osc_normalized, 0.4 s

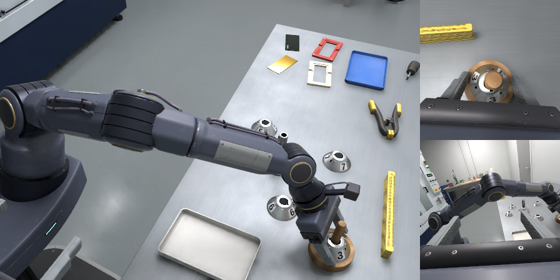R 386 -63 331, -10 99 -7, 98 9 -16, 110. L 760 310 38, 56 -1 -83, -3 -100 0, 77. Camera 727 -214 798, -33 62 -71, 88 47 1

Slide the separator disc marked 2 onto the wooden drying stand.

[0.000, 0.000, 0.000, 0.000, 0.000, 0.000, -1.00, 0.002, -0.002, 0.087, 0.000, 0.000, 0.000, -0.52]
